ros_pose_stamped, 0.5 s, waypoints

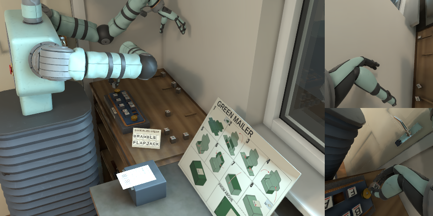R 335 131 106, 0 -1 -100, -49 87 -1, 14, tips 13 26 104, 21 52 105, 6 53 105. L 597 76 334, 18 12 -98, -81 58 -7, 81, tips 12 10 103, 20 -89 104, 5 -89 105. Base. Camera -43 -1314 933, 33 77 -55, 92 -39 0
right_pose: {position: {x: 0.3349, y: 0.1312, z: 0.1059}, orientation: {x: -0.256, y: 0.967, z: -0.003, w: 0.001}}
right_gripper: {position: 0.0141}
right_thumb: {thumb_x: 0.0125, thumb_y: 0.0258, thumb_z: 0.1042}
right_index: {index_x: 0.0206, index_y: 0.0521, index_z: 0.1054}
right_middle: {middle_x: 0.0058, middle_y: 0.0527, middle_z: 0.1049}
left_pose: {position: {x: 0.5972, y: 0.0761, z: 0.3345}, orientation: {x: -0.460, y: 0.881, z: 0.014, w: 0.108}}
left_gripper: {position: 0.0806}
left_thumb: {thumb_x: 0.0124, thumb_y: 0.0100, thumb_z: 0.1034}
left_index: {index_x: 0.0202, index_y: -0.0887, index_z: 0.1045}
left_middle: {middle_x: 0.0051, middle_y: -0.0892, middle_z: 0.1054}
base: {forward: 0.0000, left: 0.0000, turn_left: 0.000}

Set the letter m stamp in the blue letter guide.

right_pose: {position: {x: 0.3523, y: 0.0484, z: 0.1074}, orientation: {x: -0.593, y: 0.805, z: -0.004, w: -0.002}}
right_gripper: {position: 0.0002}
right_thumb: {thumb_x: 0.0144, thumb_y: 0.0414, thumb_z: 0.0992}
right_index: {index_x: 0.0191, index_y: 0.0441, index_z: 0.1030}
right_middle: {middle_x: 0.0047, middle_y: 0.0463, middle_z: 0.1028}
left_pose: {position: {x: 0.5974, y: 0.0765, z: 0.3346}, orientation: {x: -0.460, y: 0.881, z: 0.014, w: 0.108}}
left_thumb: {thumb_x: 0.0125, thumb_y: 0.0101, thumb_z: 0.1037}
left_index: {index_x: 0.0203, index_y: -0.0889, index_z: 0.1045}
left_middle: {middle_x: 0.0051, middle_y: -0.0900, middle_z: 0.1053}
base: {forward: 0.0000, left: 0.0001, turn_left: 0.000}
